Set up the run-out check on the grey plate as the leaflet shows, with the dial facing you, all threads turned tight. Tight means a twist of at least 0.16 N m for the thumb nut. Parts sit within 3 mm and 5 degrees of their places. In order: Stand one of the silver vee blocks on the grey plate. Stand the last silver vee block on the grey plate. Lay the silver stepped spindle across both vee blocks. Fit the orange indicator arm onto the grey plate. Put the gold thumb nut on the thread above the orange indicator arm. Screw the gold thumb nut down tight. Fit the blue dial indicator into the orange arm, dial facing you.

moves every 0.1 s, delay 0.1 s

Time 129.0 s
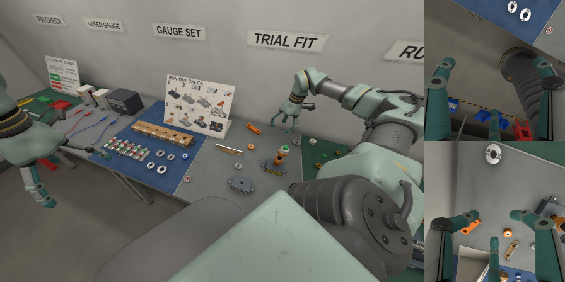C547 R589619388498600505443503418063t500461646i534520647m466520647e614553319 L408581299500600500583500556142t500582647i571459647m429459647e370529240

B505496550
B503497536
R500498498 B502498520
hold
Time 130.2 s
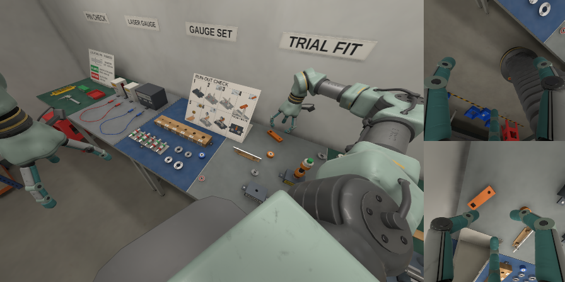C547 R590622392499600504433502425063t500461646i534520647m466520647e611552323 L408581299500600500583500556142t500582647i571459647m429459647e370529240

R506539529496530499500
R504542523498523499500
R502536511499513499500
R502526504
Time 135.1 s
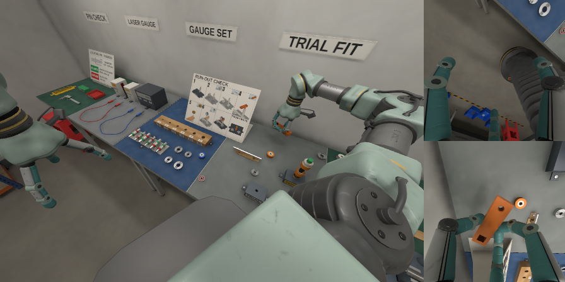C547 R587620384500600500413500450020t500472645i506512639m495512639e614553319 L408581299500600500583500556142t500582647i571459647m429459647e370529240

hold
B500500499
R499498498 B499500492
B497501478
B494503461
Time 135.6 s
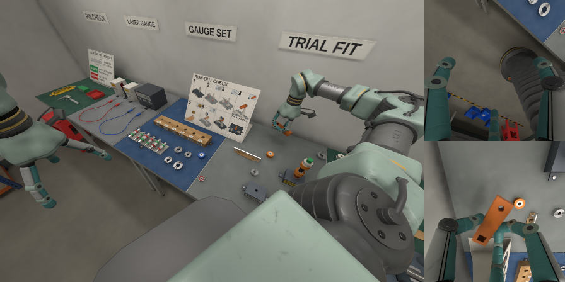C547 R587620384500600500413500450020t500472645i506512639m495512639e616553318 L408581299500600500583500556142t500582647i571459647m429459647e371529241

B491504447
B490504437
B489504430
B489505426
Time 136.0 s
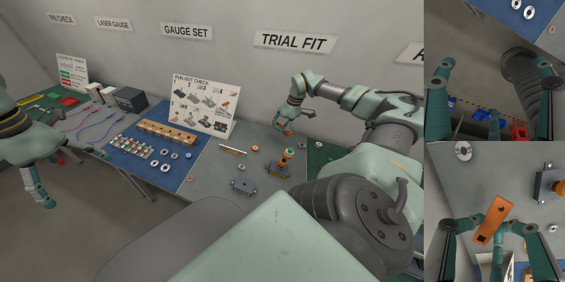C547 R587620384500600500413500450020t500472645i506512639m495512639e617553315 L408580299500600500583500556142t500582647i571459647m429459647e371529243

B489505427
B490505432
B491504441
B493503453
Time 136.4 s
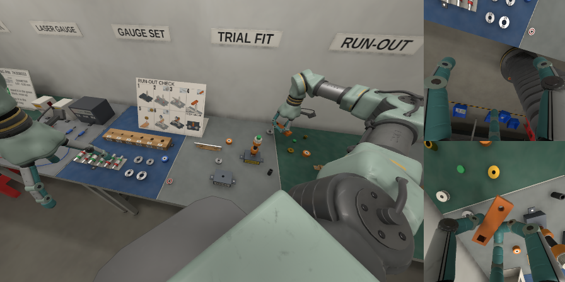C547 R587620384500600500413500450020t500472645i506512639m495512639e616553316 L408581299500600500583500556142t500582647i571459647m429459647e370529242

B495501469
B498500485
B500499490
B501498481
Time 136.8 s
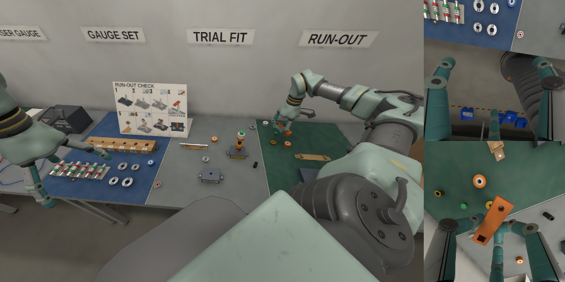C547 R587620384500600500413500450020t500472645i506512639m495512639e614553320 L407580300500600500583500556142t500582647i571459647m429459647e370529241

B501496465
B502494451
B502493439
B503492431
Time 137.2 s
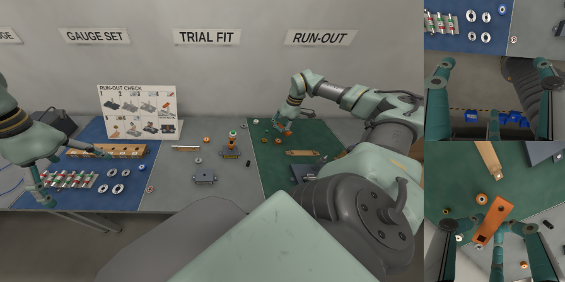C547 R587620384500600500413500450020t500472645i506512639m495512639e618553317 L408581299500600500583500556142t500582647i571459647m429459647e372529244

B503491427
L499499498 B503491427
B502491431
B502492440
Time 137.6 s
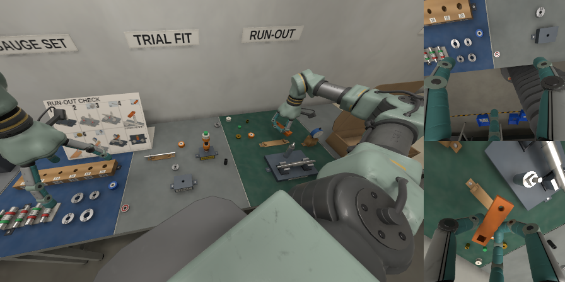C547 R587621384500600500413500450020t500472645i506512639m495512639e617553316 L408581299500600500583500556142t500582647i571459647m429459647e371529243

B502494451
B501496465
B501498481
hold
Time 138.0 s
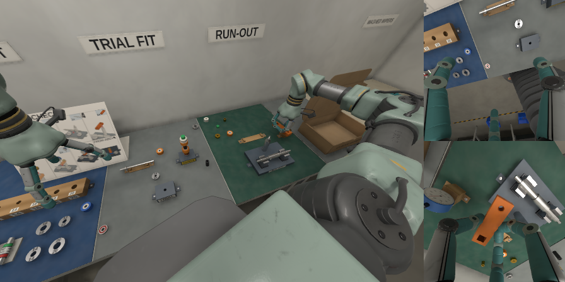C547 R587621384500600500413500450020t500472645i506512639m495512639e614553318 L408580299500600500583500556142t500582647i571459647m429459647e370529240

hold
hold
hold
hold
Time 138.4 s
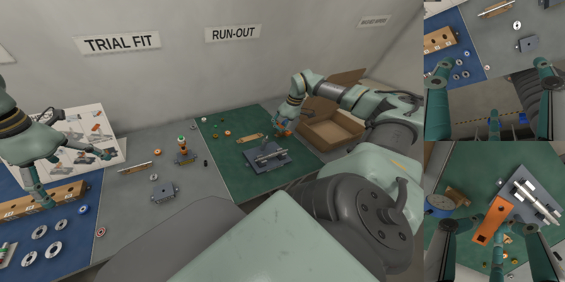C547 R587620384500600500413500450020t500472645i506512639m495512639e615553319 L408581299500600500583500556142t500582647i571459647m429459647e371529240

R497495495500501500500
R491491489500502499500
R482484480501504499500
R474479470501506498500
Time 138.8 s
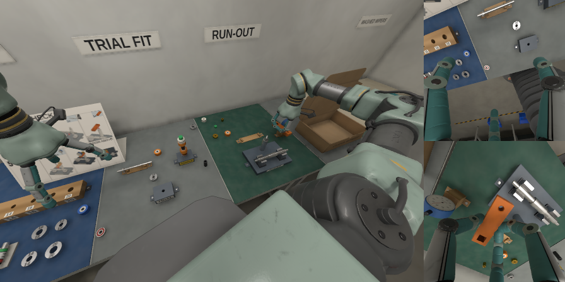C547 R585619382501600500413500451020t500472645i506512639m495512639e615554318 L408580299500600500583500556142t500582647i571459647m429459647e370529240

R466473461501508498500 L499499498
R462472456501509498500
R466485460501508498500
R474502469501506499500
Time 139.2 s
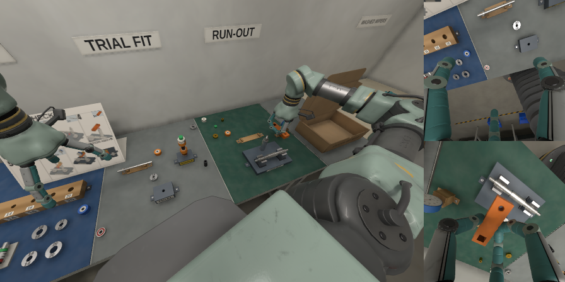C547 R574611370503600501409503460020t500472645i506512639m495512639e618554315 L408581299500600500583500556142t500582647i571459647m429459647e370529240

R485514482500504499500
R493516491
R498510497
R500504498
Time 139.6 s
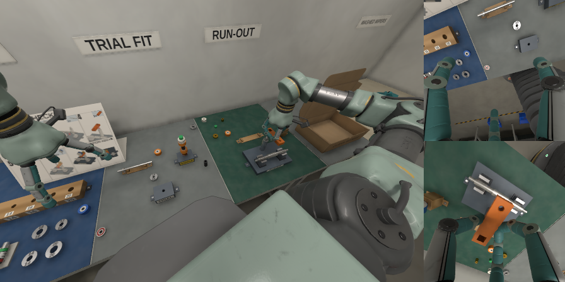C547 R569615364505600502407505464020t500472645i506512639m495512639e618555315 L408581299500600500583500556142t500582647i571459647m429459647e371529240

hold
hold
hold
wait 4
R499501499499501500500
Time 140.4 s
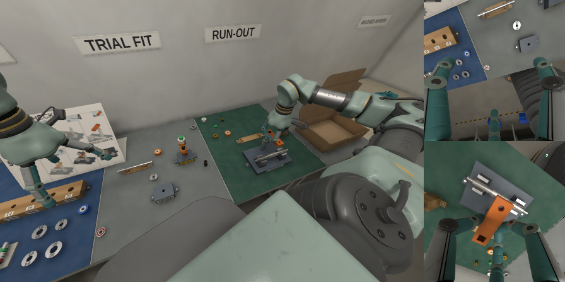C547 R569616364504600501407505464020t500472645i506512639m495512639e618555315 L408581299500600500583500556142t500582647i571459647m429459647e370529240

R498505500
R498508500
R499510499
R500510498
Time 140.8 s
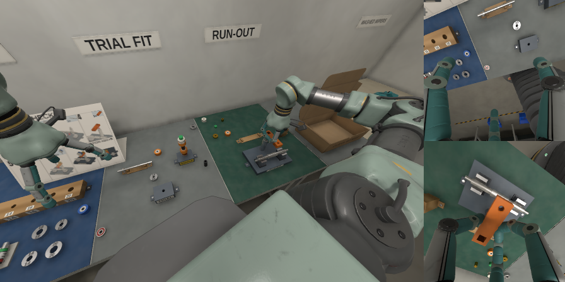C547 R568619364504600500406504465020t500472645i506512639m495512639e617554316 L408581299500600500583500556142t500582647i571459647m429459647e370529240

R500509498
R499507499
R499506499
R500505499
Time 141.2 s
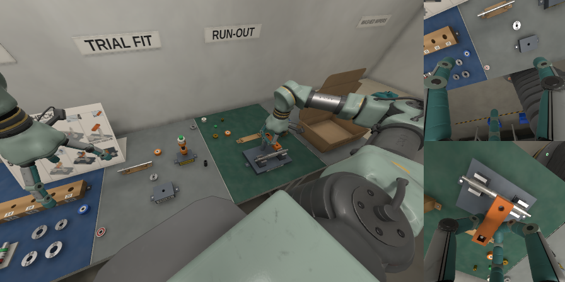C547 R568622364504600500407504465020t500472645i506512639m495512639e617555316 L408581299500600500583500556142t500582647i571459647m429459647e370529240

R500503498
R500501498
hold
hold
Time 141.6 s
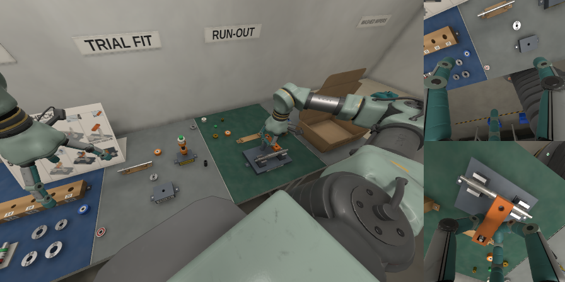C547 R568624364504600500407504465020t500472645i506512639m495512639e617555316 L408581299500600500583500556142t500582647i571459647m429459647e370529240

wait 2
R500500499
R500501499
R500503499
R499503499
R499503499
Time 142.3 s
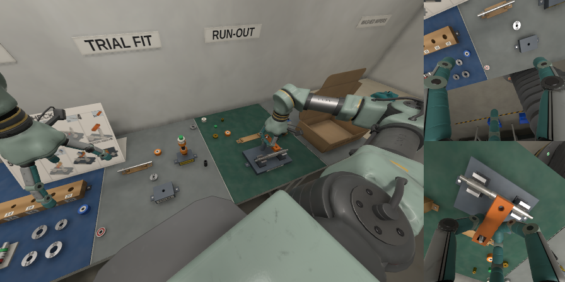C547 R568625364504600500407504465020t500472645i506512639m495512639e617555316 L408581299500600500583500556142t500582647i571459647m429459647e370529240

R500502499
hold
R500499498
hold
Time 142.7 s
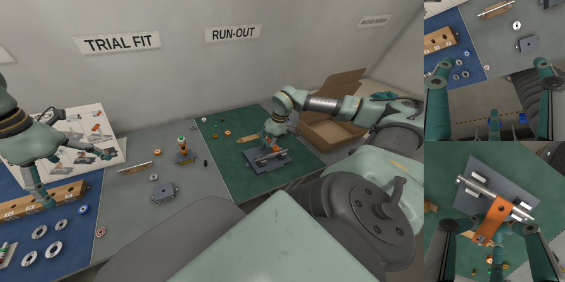C547 R568626364504600501407504465020t500472645i506512639m495512639e617555316 L408581299500600500583500556142t500582647i571459647m429459647e370529240

hold
hold
Rt500525488i487486488m513486488
R500497499t500509497i495495497m505495497
Rt500499500i501500500m499500500
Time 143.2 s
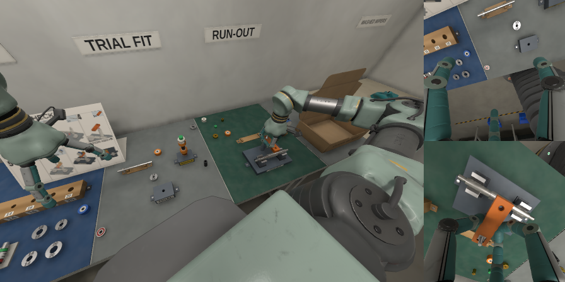C547 R568626364504600501407504465021t500472645i506512639m495512639e617555316 L408581299500600500583500556142t500582647i571459647m429459647e370529240

R500495499t500498500i502501500m498501500
R499490499t500497500i502501500m498501500
R499483499500499500500t500497499i503502500m497502500
R494469502500494500500t500494500i514504504m486505504
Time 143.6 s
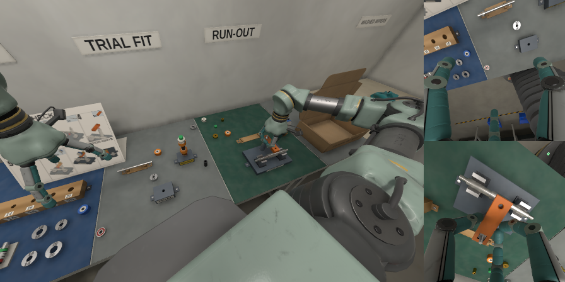C547 R568624364504600501407504465026t500468645i509514640m492514639e617555316 L408581299500600500583500556142t500582647i571459647m429459647e370529240

R488459505499486500500t500496501i517503506m483503506
R474460513499470500500t500499501i516502505m484502506
R462471520498456500500t500502501i510501503m489500504
R454483525498446500500e464481541 Le501500502
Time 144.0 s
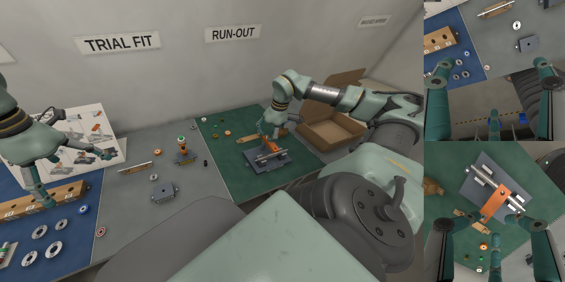C547 R561612369504600501421504439048t500465646i526516646m475517646e612552322 L408580299500600500583500556142t500582647i571459647m429459647e370529240

R451491526497443501500t500501500i503501501m496500501e460479540
R452494526498443501500
R452497525498443501500
R452499525499443501500i501500500
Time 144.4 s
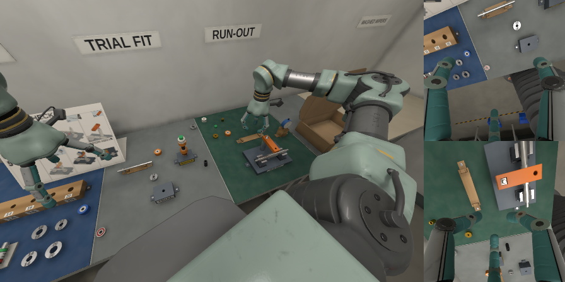C547 R545610378503600499477500403051t500466646i528517646m471517647e599545335 L408581299500600500583500556142t500582647i571459647m429459647e371529240

R452503526499442501500
R452507526499442502500
R452511526499442502500
R452518526500442502500
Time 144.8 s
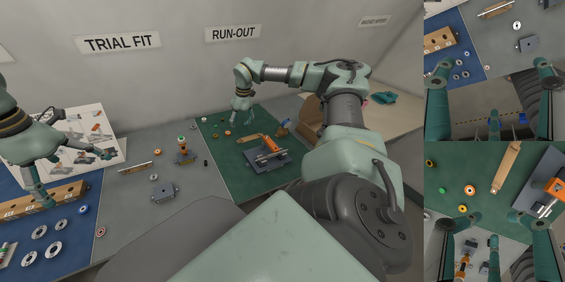C547 R528612388502600499545498411051t500466646i529517646m471517647e582542345 L408580299500600500583500556142t500582647i571459647m429459647e371529240

R452525525500442502500
R452535525500443501500
R455542524501446501500
R464547519501457501500
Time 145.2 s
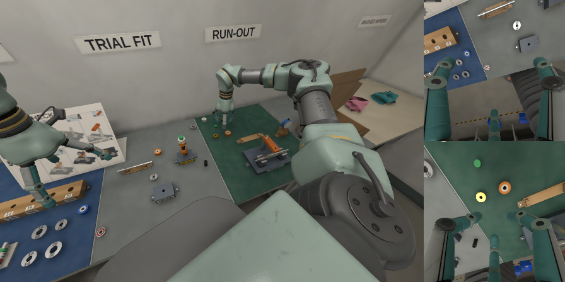C547 R511623397501600499591499459051t500466646i529517646m471517647e563546352 L408580299500600500583500556142t500582647i571459647m429459647e371529240

R476545512501471501500
R489536505501485501500
R496525501
R500513499
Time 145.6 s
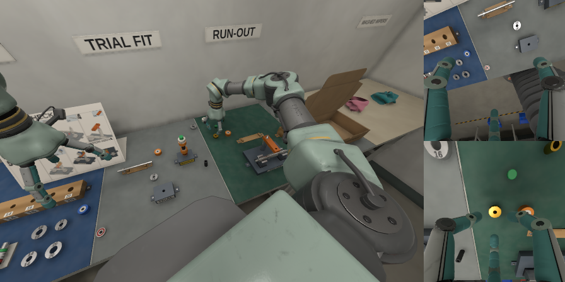C547 R505637400500600500599500485051t500466646i529517646m471517647e554555354 L408580299500600500583500556142t500582647i571459647m429459647e371529239

R500505498
hold
hold
hold
hold
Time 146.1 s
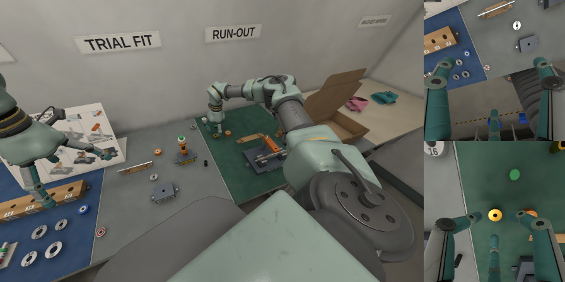C547 R505639400500600500599500485051t500466646i529517646m471517647e554556354 L408580299500600500583500556142t500582647i571459647m429459647e371529240

hold
hold
hold
R501498499
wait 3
R501503498t500503500i497498500m504498500
R501509498t500504500i496497500
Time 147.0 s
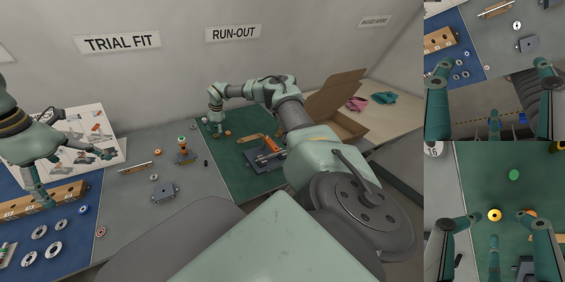C547 R505639400500600500599500485050t500467646i529517646m472516647e554556354 L408580299500600500583500556142t500582647i571459647m429459647e371529240

R502517499t500504500
R501522499t500503499i496497499m505497498
R501521499t500511497i486492495m515491494
R500516498t500503500i496498499m504497499
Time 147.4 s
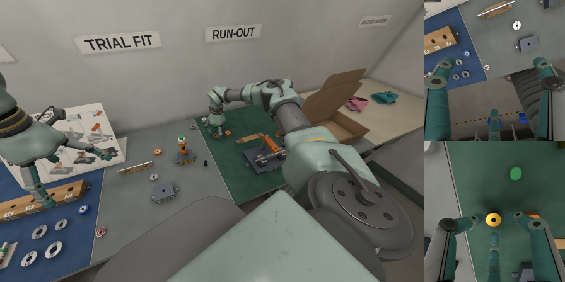C547 R506646401500600500599500485035t500473645i522513645m479512645e552560354 L408580299500600500583500556142t500582647i571459647m429459647e371529240

R501508499t500508498i490494497m509495497
R501503498500500500500t500494502i507504503m492505503
Rt500494502i508505503m491505504
Rt500493502i509506503m490506504
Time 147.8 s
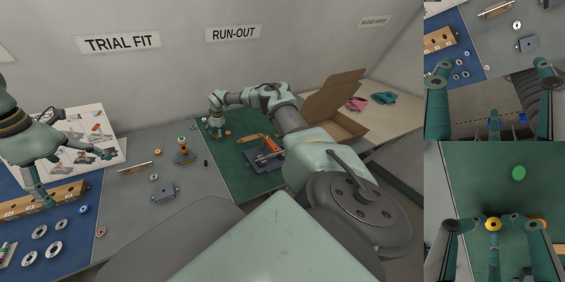C547 R506649401500600500599500485036t500473646i522512646m478513646e552562354 L408580299500600500583500556142t500582647i571459647m429459647e371529240

Rt500498501i504503501m496502501
R500498499t500505500i496498500m504497500
Rt500513499i489493499m512493499
Rt500513500i489493500
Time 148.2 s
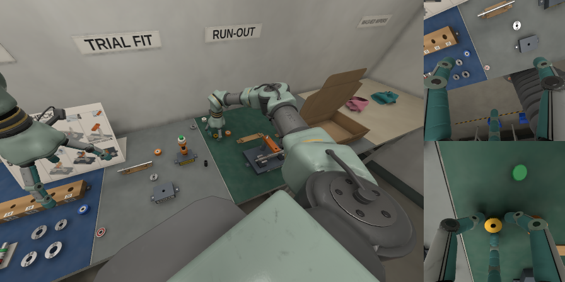C547 R506649401500600500599500485035t500475647i522513647m478513647e552562354 L408580299500600500583500556142t500582647i571459647m429459647e371529240

Rt500502499i498499499m503499499
Rt500504496i493496495m507496495
Rt500511493i485492490m515491490
R500497499t500516492i481489488m520488488
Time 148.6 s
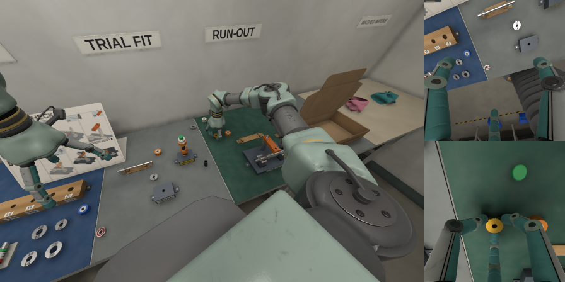C547 R506649401500600500599500485027t500479645i519510645m481511646e552562354 L408580299500600500583500556142t500582647i571459647m429459647e371529240

R500492498t500515493i482490490m519489489
R501484498500499500500m518490490
R507473495500495500500
R517463491500488500500t500514494
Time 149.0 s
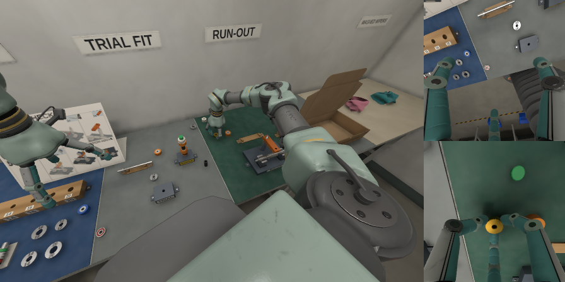C547 R507645400500600500599500486026t500479645i518510645m481510645e553559354 L408580299500600500583500556142t500582647i571459647m429459647e371529240

R534459483500475500500
R549460476500464500500
R559462472500457500500e561472482
R561463471500455500500
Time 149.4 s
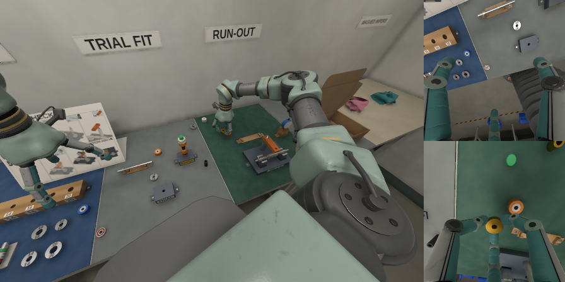C547 R521632394500600500597500523026t500479645i518510645m481510645e572549350 L408580299500600500583500556142t500582647i571459647m429459647e371529240

R561463471499454500500
R561463470499454500500
R561463470499453499500
R561463470500453499500
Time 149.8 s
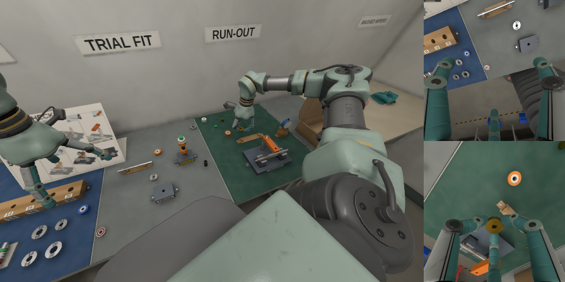C547 R542620384499600500571500571026t500479645i518510645m481510645e594544338 L408581299500600500583500556142t500582647i571459647m429459647e371529240

R561463471500454499500
R559466472499456500500
R549482476499463499500
R537501482499472499500
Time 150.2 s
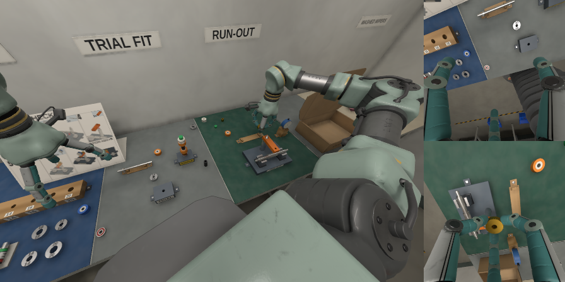C547 R562609375499600500525500597026t500479645i518510645m481510645e611549323 L408580299500600500583500556142t500582647i571459647m429459647e370529240

R521513489500484499500
R510515495
R502510498500498499500
hold
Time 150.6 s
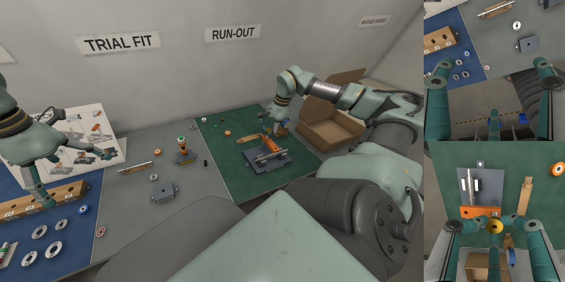C547 R567614372500600500511500599026t500479645i518510645m481510645e614553319 L408581299500600500583500556142t500582647i571459647m429459647e370529240

hold
hold
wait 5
R500503499
R499508500
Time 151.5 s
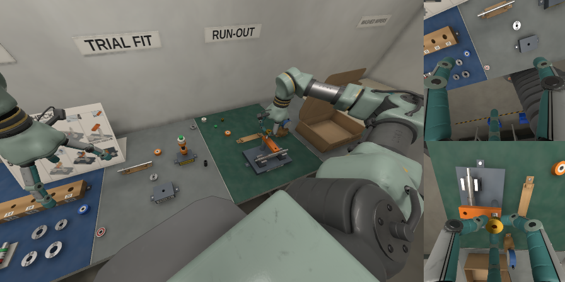C547 R567615372500600500511500599026t500479645i518510645m481510645e614553320 L408581299500600500583500556142t500582647i571459647m429459647e370529240

R499510500
R499509499
R500507498
R500505498
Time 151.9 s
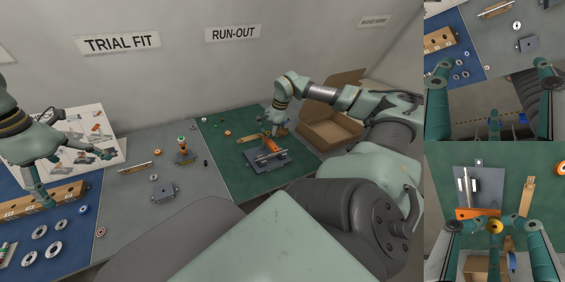C547 R567618373500600500511500599026t500479645i518510645m481510645e614553320 L408581299500600500583500556142t500582647i571459647m429459647e370529240

R500504499t500514493i483491491
R500503499
hold
hold
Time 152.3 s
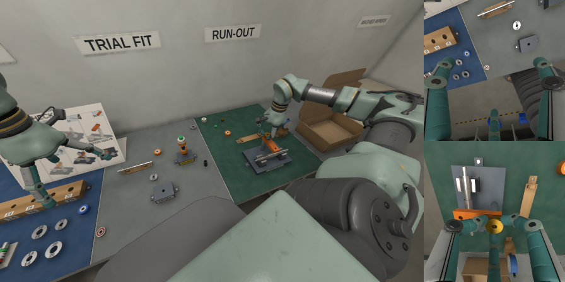C547 R567620373500600500511500599026t500479645i518510645m481510645e614553320 L408580299500600500583500556142t500582647i571459647m429459647e370529240

hold
R499499499500522501500
R499499499500544501500
R499499499500561500500
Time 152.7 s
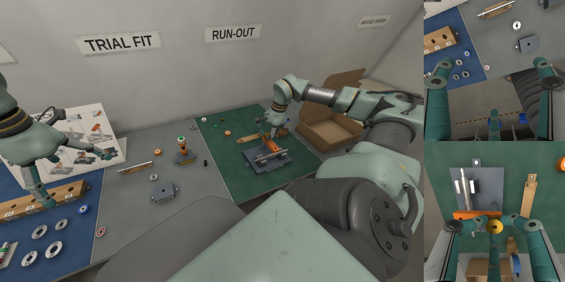C547 R567620373500600500532500595026t500479645i518510645m481510645e614553320 L408581300500600500583500556142t500582647i571459647m429459647e370529240

R499499499500566500500
R499499499500567500500
R499499499500567500500
R499499499500567500500
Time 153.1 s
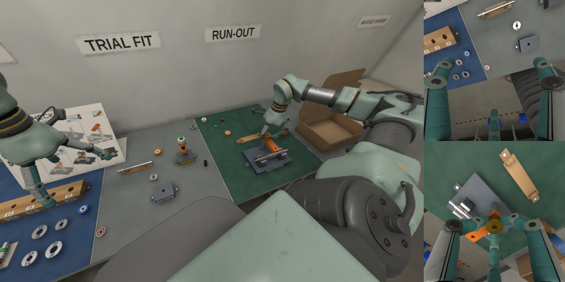C547 R567620373500600500589500545026t500480645i518510645m481511645e614553320 L408581300500600500583500556142t500582647i571459647m429459647e370529240

R499499499500567500500
R500499499500568500500
R500499499500568500500
R500498499500568500500
